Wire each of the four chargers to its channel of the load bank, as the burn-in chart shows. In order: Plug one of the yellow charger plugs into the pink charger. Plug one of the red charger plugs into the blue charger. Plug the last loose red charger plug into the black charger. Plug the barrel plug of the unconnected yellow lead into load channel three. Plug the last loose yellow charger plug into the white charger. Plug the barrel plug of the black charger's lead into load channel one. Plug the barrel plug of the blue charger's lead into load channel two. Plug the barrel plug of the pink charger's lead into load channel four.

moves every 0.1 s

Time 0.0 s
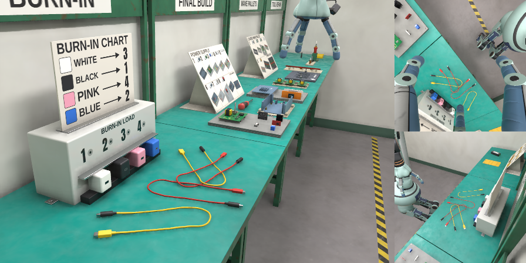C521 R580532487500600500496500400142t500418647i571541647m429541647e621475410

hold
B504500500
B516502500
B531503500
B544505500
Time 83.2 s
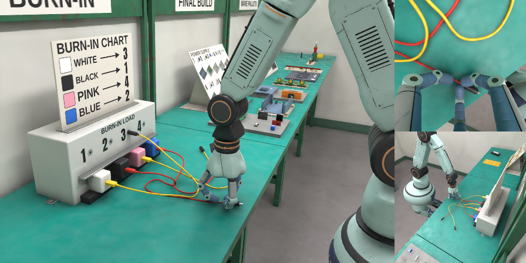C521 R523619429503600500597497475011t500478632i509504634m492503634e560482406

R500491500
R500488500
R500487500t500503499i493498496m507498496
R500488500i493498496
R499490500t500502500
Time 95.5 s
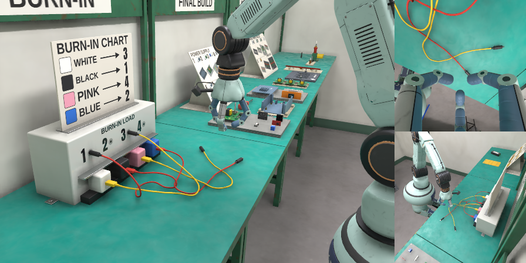C521 R529587480502600505541495591029t500478633i519511632m480511632e569480414

R535526526499523500500
R526532519499517500500
R516533512500510500500
R509530507501505499500
R504523504501503500500
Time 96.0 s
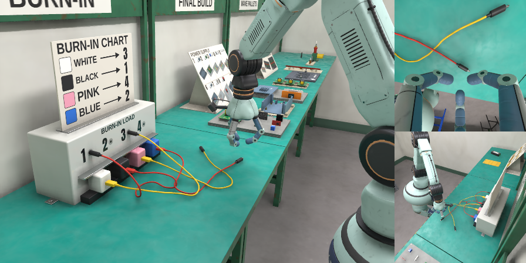C521 R539603488503600503561496579029t500478633i519511632m480511632e566484426

R502517502500501500500
R501512501
R500506500
hold
hold
hold
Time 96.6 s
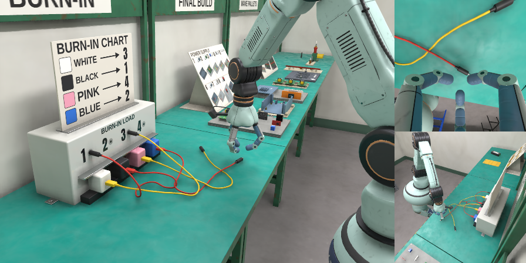C521 R540608488503600503561496579029t500478633i519511632m480511632e565486429

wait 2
R498503499500501500500
R496506498500502500500
R494511496500502501500
R492515495500503501500
R493518497
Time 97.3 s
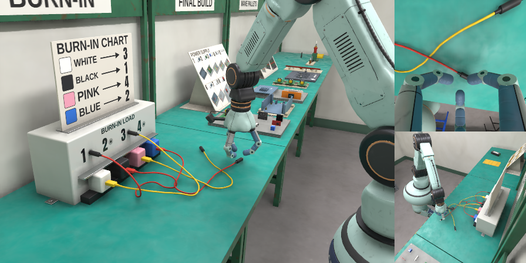C521 R537613486502600503564497576029t500478633i519511632m480511632e562488430

R496518499500501500500
R498515500
R500512500
R500508500
R500506499
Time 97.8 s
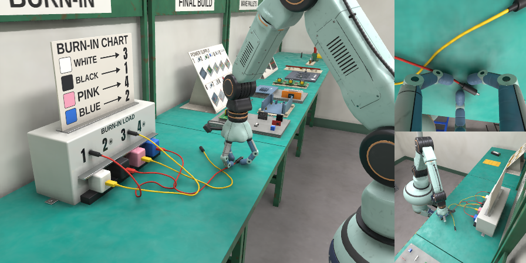C521 R536620486502600503565497576029t500478632i519511632m480511632e560491434

R501505500
hold
Rt500499503
hold
Rt500497503i496498500m504498500
Rt500497502
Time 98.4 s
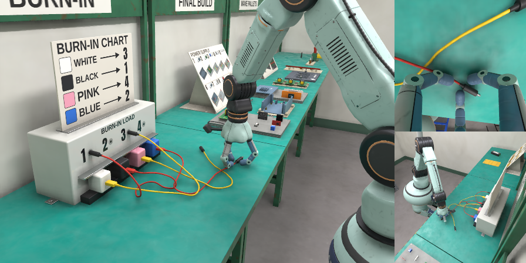C521 R536620486502600502565497576028t500479631i519511632m481511632e559491434

R501505500i496498500m504498500
Rt500498502i496498500m504498500
Ri496498500m504498500
Ri496498500m504498500
Ri496497500m504498500
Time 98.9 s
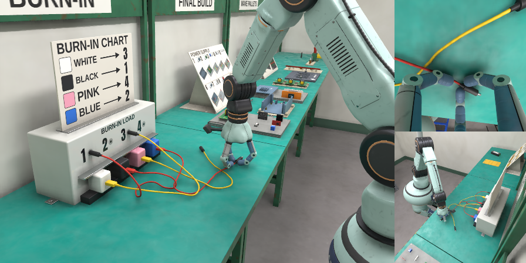C521 R536620486501600502565497576019t500478630i513508632m487508632e559492434

R501503500i496497500m500500501
R501502500t500500502i498499498m502499498
R501501500t500503501i495497496m506497496
R501500500t500506500i492496494m509495494
R501499500t500505499
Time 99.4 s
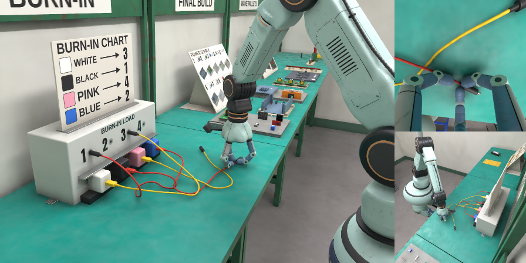C521 R536620486502600502565497576014t500479630i510505631m489506631e560491434

R501498501t500505499i493497496m507497496
R501496500t500504499i493498497m507497497
R500493500i493498497
R500490500t500501500i495499498m505499498
R500488500t500500501i495500499m505499499
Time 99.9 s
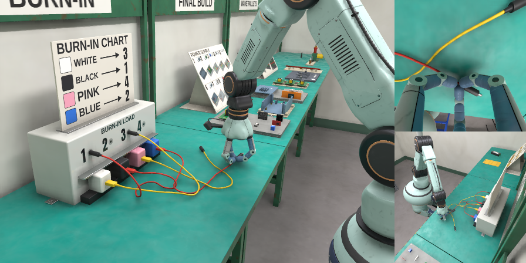C521 R536617486502600503565497576006t500485630i508502631m491503631e561490432

R500487499
R500487499i495500498
R500490500t500501500i494499497m506499497
R500494500i494499497
hold
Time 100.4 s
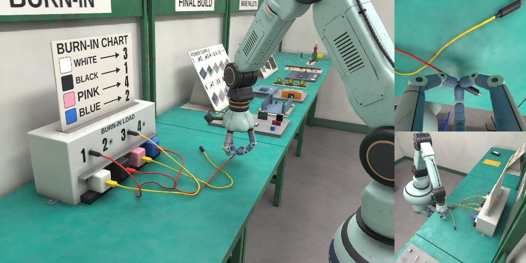C521 R536611486502600503565497576005t500486630i508502632m492503632e563487429

R500499500t500501500m506499497
hold
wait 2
Ri493499497
hold
hold
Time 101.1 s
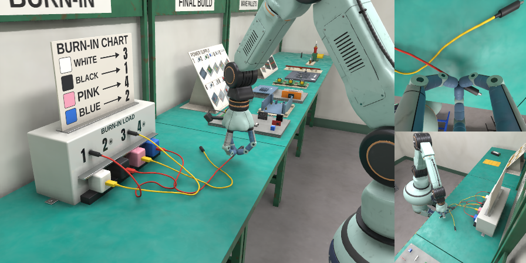C521 R536611486502600503565497576004t500487630i508502633m492502633e563487429

R500496500t500501500
R500491500
R498483498500498500500m507499496
R494477496499495500500
R486472491499490501500
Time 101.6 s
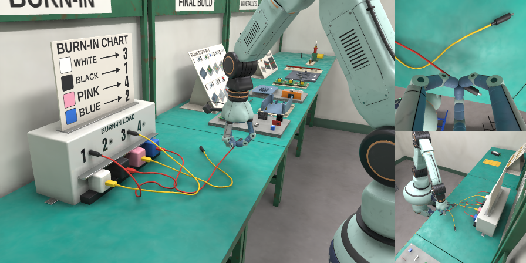C521 R534602485502600502561497580004t500488630i508502633m491502633e565485425

R479471487498484501500
R471473483498477501500
R465478480497472501500
R462483477496469501500
R461488475496468501500
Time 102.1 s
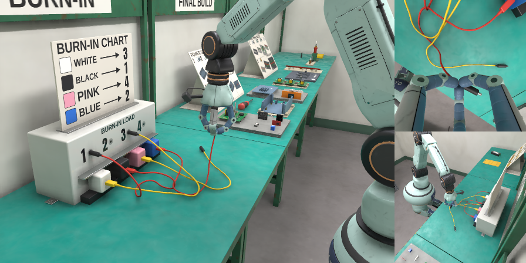C521 R516590474500600498515502599004t500488630i508502633m491502633e565482418

R460493474496468500500
R460496474496468500500
R460499475496469500500
R459501475496468500500
R459501476496468499500
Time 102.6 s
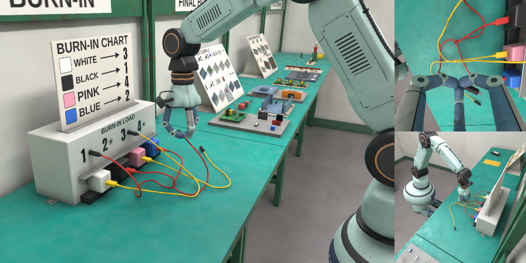C521 R494588460504600492455509589004t500488630i508502633m491502633e555487418

R461501477497469498500
R461502477497469499500
R461503477497470499500
R462504481498475498500
R465505487499481498500t500501500i493499496m508498496
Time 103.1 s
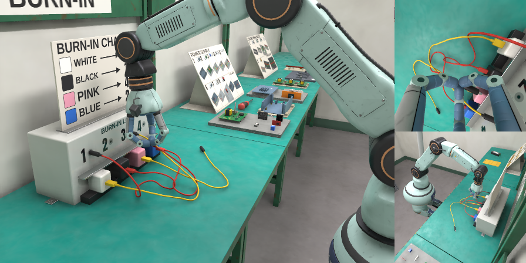C521 R472590449513599492416515553004t500488630i508502633m491502633e540499418

R470506497499488500500i492498495m509498495
R475505506t500502500i491498495m509497495
R479503509500499500500t500500501i493499496m507498496
R483502508
R488501505t500501500i492499496m508499496
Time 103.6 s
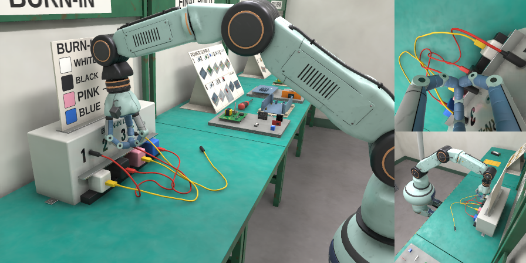C521 R460592451515599493413516546003t500488631i508501633m492502633e530512421

R493500504t500501500
R497500502
Rm508498496
hold
hold
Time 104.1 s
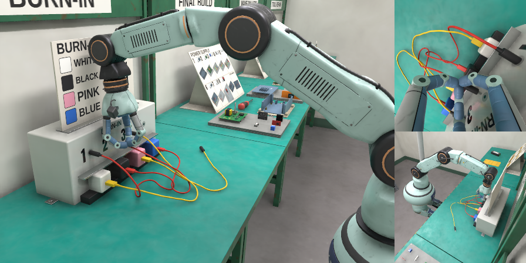C521 R459592452514599493413516546002t500489631i508501634m492501634e528515422

Rt500501499i491499495m508498495
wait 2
R499500500500500502500
R498499500501500503500
R498499500501500503500
R498500500
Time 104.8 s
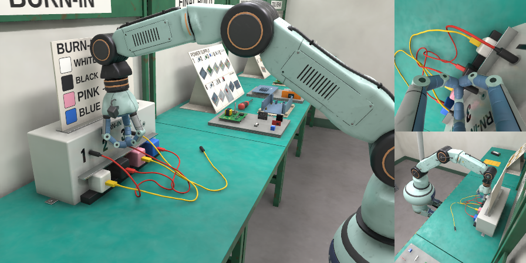C521 R458592452511599494412513546002t500489631i508501634m492501634e530513422

R496501502
R495502504501500501500
R495502504502500503500
R496500502502499504500
R497498501501499503500
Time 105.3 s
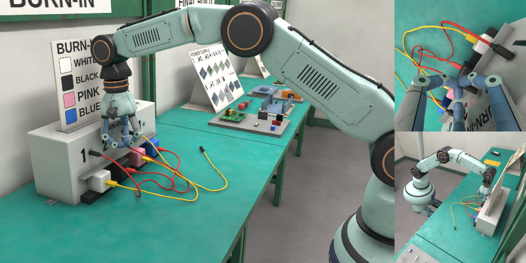C521 R456592453507600496412508546002t500489631i508500633m492500633e530513422

hold
hold
hold
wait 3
R497500501503499505500
R495499502505499509500
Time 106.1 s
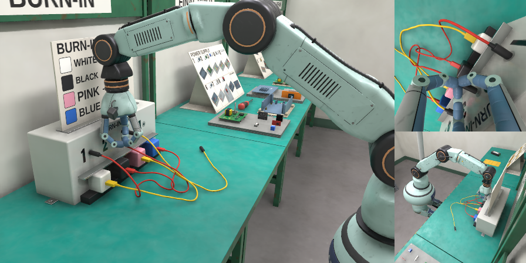C521 R456592454503600498411504545003t500488631i508499633m492499633e531510421

R494497502505499511500
R492498503505498512500
R492499504505498510500
R494499503503499506500
R494499503m509502496
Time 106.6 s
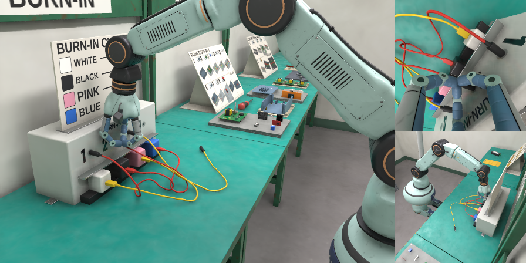C521 R454592454487599506411486543004t500487631i508498633m491498633e537502417

R494499503501500502500
R496499502
R498499500
R501500499
R504500498
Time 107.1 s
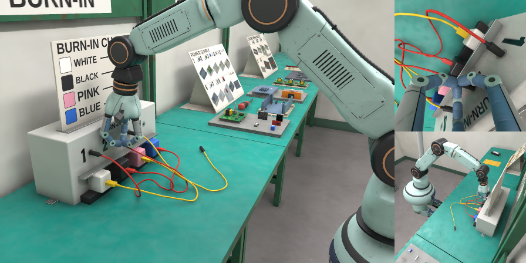C521 R454592454485599507411484543003t500487631i508499634m491499634e538501417

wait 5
R501500500
hold
hold
R501499499
Rt500501500
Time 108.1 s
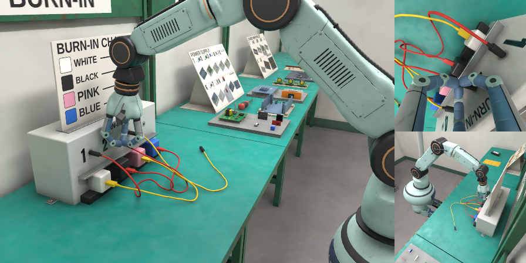C521 R455592454485599507411484543002t500489631i508501635m492501634e539500416

hold
R501500500i491498494
Rm509498494
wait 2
R501499499t500498501i496501496m504501496
R502499499t500492502i505506498m496506498
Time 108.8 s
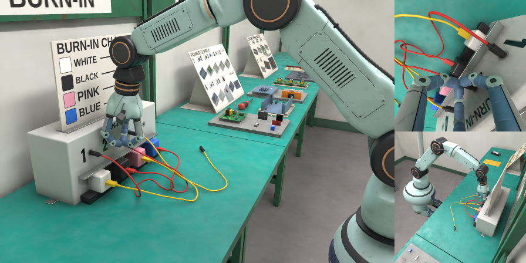C521 R455592454485599507411484543003t500490631i508502634m491502634e539500416

Rt500489502i511509498m490509498
R501498499t500488502i512509499m489509499
R502495499
R505491499t500498500i504502500m496502500
R510484497
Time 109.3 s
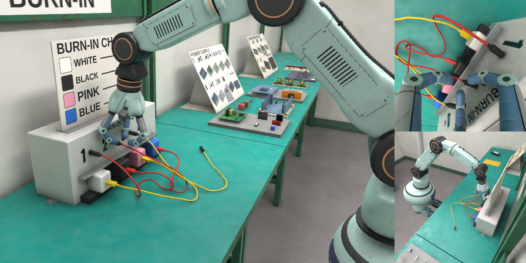C521 R456589453485599507411484542030t500477633i520512633m481512633e540498416

R516480495
R525481497500502499500
R533485502499505499500
R535493517499509498500
R534501532499513497500
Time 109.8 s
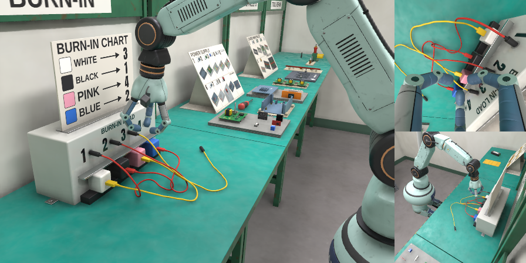C521 R471581455486599507414485549029t500478632i520511633m480511633e551489413

R532505541498515497500
R530504543498515498500
R530503544499515498500
R531503544499515497500
R531502543499515497500
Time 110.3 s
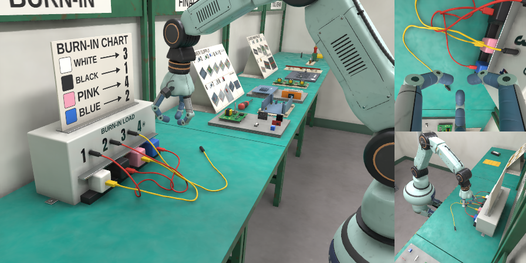C521 R489583478493600506431490572029t500478632i520511633m480511633e555489421

R532503543499515498500
R531506543498515498500
R529511543498515498500
R525519538499513498500
R522527533499512499500
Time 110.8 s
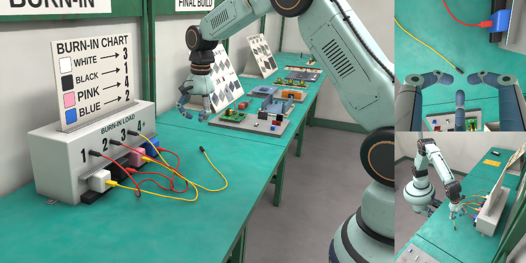C521 R507590503498600504456496590029t500478632i520511633m480511633e556494434

R516533523499509499500
R510536514500505499500
R505532506
R502525502501501500500
R500517501
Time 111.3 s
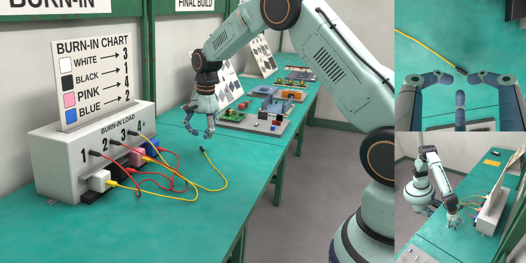C521 R511606508499600503463497593029t500478632i520511633m480511633e553501442

R500511501500500500500
R500505500
hold
hold
R500500500
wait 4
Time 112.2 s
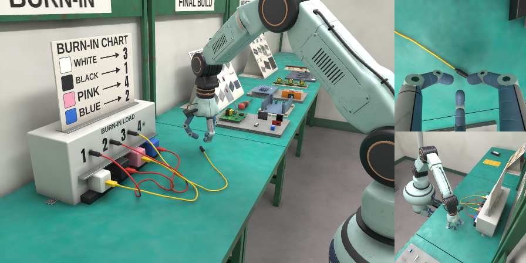C521 R511608509499600503463497593029t500478632i520511633m480511633e553502443

R501502498500502500500
R502506496500504500500
R502511494500506500500
R502515493500507500500
R502517494500505500500
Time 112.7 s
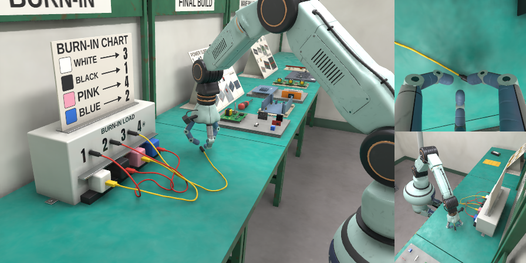C521 R512614506499600503471497596029t500478632i520511633m480511633e552503443

R501516497500503500500
R501515499
R500512500
R500508500
R500505500
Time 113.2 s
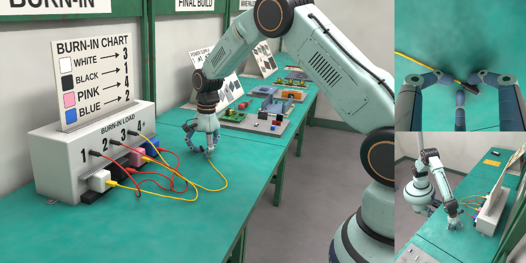C521 R512620505499600503473497596029t500478631i520511633m480511633e550505445

hold
Rt500499502
hold
Rt500499503
Rt500503502i496498500m504498500
R500504501
R500506501t500498501i496498500m504498500
Ri496498500m504498500
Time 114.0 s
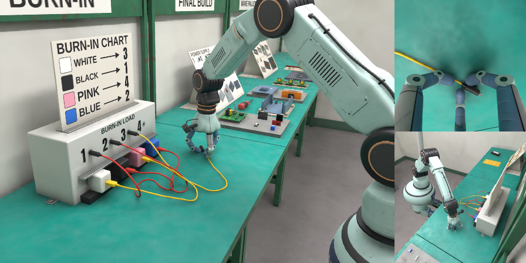C521 R512620505499600503473497596023t500480631i516509633m484509633e550505445

Ri496498500m504498500
Ri496497500m504497500
Ri496497500m504497500
R500503502t500498503i496497500m504497500
R500502502i495498500m505498500
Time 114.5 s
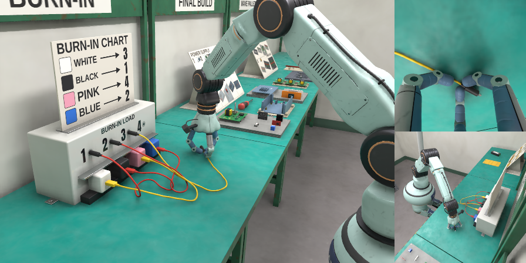C521 R512620505499600503473497596016t500478630i511506633m489506633e550506445

R500501501i495498500m505498500
R500500501i495498499m505498499
R500500501i499500499m506498499
R500498501t500502501i496499497m504499497
R500496501t500505499i492497495m507497495
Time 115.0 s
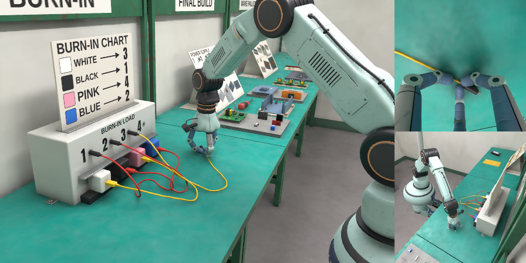C521 R512620505499600503473497596012t500478632i510504634m492503634e550505445

R500494500t500508497i489495492m509496492
R501491500i489495493m510496493
R501488500t500505498i489496493
R500487500t500501501i492498496m508499496
R500488500m507500497
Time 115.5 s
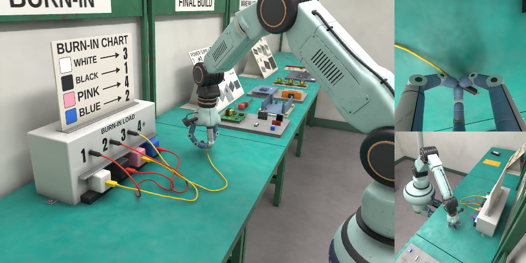C521 R513614505499600503473497596004t500485630i508501633m492501632e552503443

R500491500i492499496
R499494500m508499496
hold
R500499500
hold
hold
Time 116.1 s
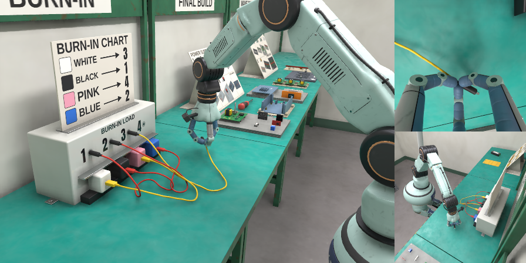C521 R512611505499600503473497596004t500485630i508501633m492501633e553501442

hold
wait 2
R500496500
R500491500
R499484499500499500500
R497477498500498500500
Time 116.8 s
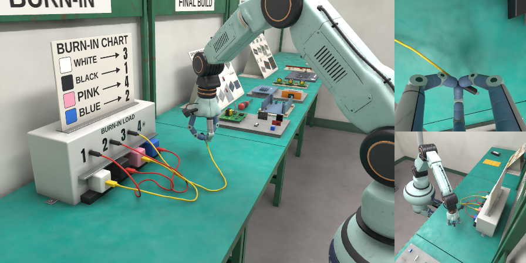C521 R512606505499600503472497596004t500485630i508501633m492501633e553500441

R494470496500494500500
R491466492499489500500
R484466485499482499500
R478471479498476499500t500501500
R473482475498472499500
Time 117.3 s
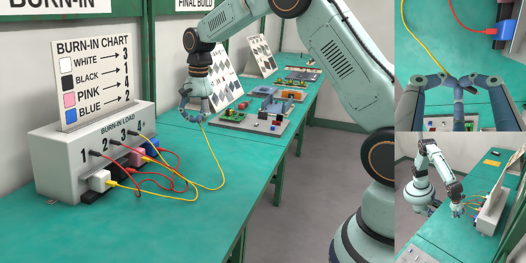C521 R503589497499600501443498582004t500486630i508501633m492501633e555495434

R472493473498470499500i491498496
R472500472498471498500
R472504473498472498500m509499496
R472506481499476499500
R471507490499481500500
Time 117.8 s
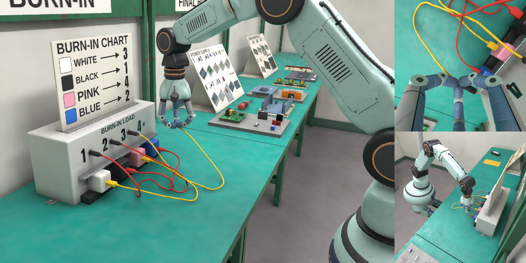C521 R488590485502600499410502543004t500486630i508501634m492500634e548498430

R473506499499490500500i491498495
R476505505t500501500
R481504508
R486502507m510499495
R490500505
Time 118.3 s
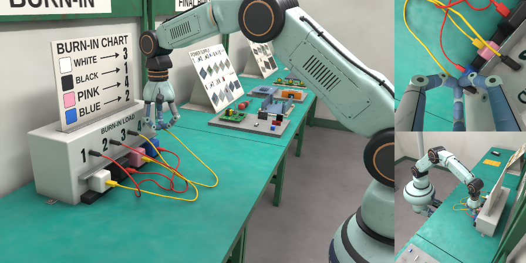C521 R477592487503600498408503538003t500487630i508501634m492500634e540507434

R493500504
Ri490498494
hold
Rt500501500
Rm510499494
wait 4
R499499500500500499500
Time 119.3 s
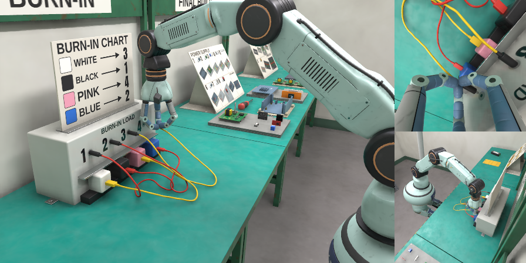C521 R476592488502600499408503538002t500488631i508501634m493500634e540509435

R497498501
R497498501500500499500
R498499501
R497500502500500499500
R495501503
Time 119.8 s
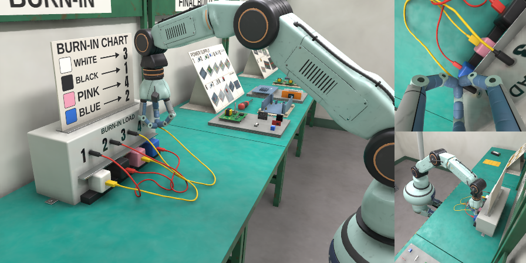C521 R475591489504600498408504538002t500488631i508501634m493500634e538511436

R494500503501501502500
R495499502501501503500
hold
R498500501501500501500
hold
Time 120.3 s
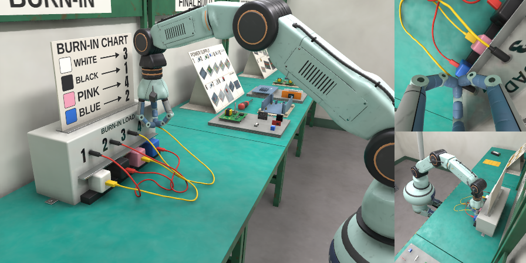C521 R473591490502600500408502539003t500487631i508499634m493498634e538512436

hold
hold
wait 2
R497500502501501504500
R495499503503502507500
R495498503504502509500
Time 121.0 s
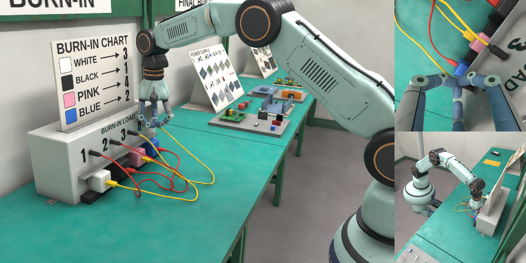C521 R472591490497600502409496540004t500487631i508498634m493497634e539509435

R494499503504502509500
R493499503503502507500
R493499503502501505500
R494498503
R494498503
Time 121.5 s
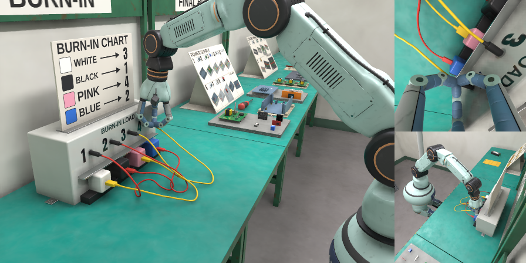C521 R471591491487599506410486542005t500486631i508497634m493496634e542505433

R496498502
R500498501
R502499499
R504499498
hold
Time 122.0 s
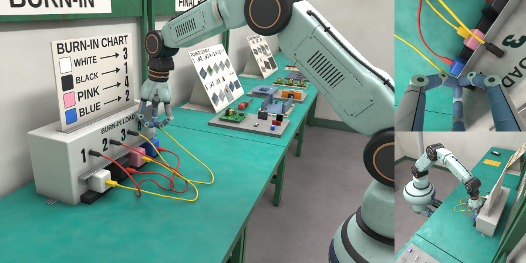C521 R471591490486599507410485542003t500487631i508499635m493499635e543503432

R502499500
Rt500501500
Ri489498494
hold
Rm511498494
hold
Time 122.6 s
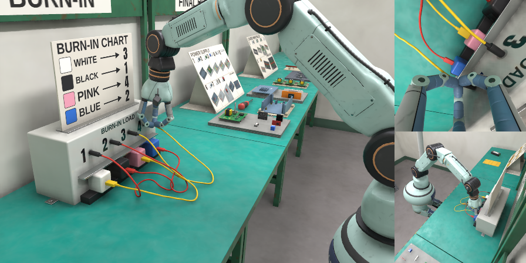C521 R472591490486599507410485542002t500488631i508500635m493500635e543503432

hold
Rt500499500i492499494m508499494
R502499499t500494501i501504496m499504496
Rt500489501i511510498m488510498
Rt500488503i514511499m485512499
R502495500t500490502i513510499m487510499
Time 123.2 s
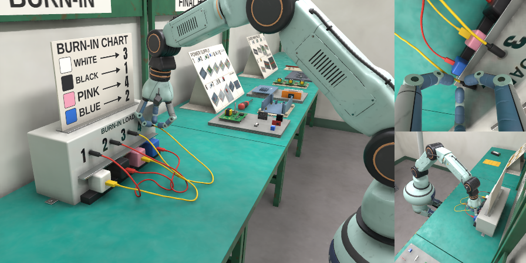C521 R472590490486599507411485542026t500477633i518509634m482510633e544502432

R504491499t500496500i507505499m493505499
R509484496m498502499
R514479493
R522474490
R529471488
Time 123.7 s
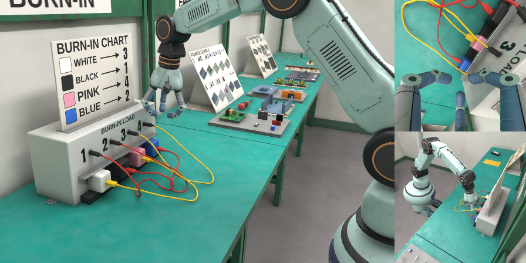C521 R479581487486599507411484542035t500475632i522513632m478513632e550495427

R534469485
R536470482
R533473483
R529476485
R524482488
